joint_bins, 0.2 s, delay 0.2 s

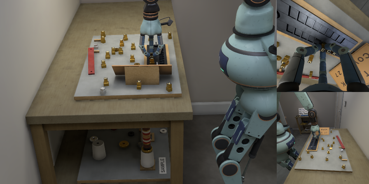R joints -3 26 125 0 24 -86, 394 25 60, 1 0 -100, 2 100 1, 12, tips 0 -13 146, 13 7 147, -12 7 147. Torso joints 316. Base. Camera 390 1538 722, 4 -87 -49, -100 -2 -4

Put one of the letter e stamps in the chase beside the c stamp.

128 129 128 128 127 128 0 128 128 128 128 128 128 128 128 128 128 128 128 128
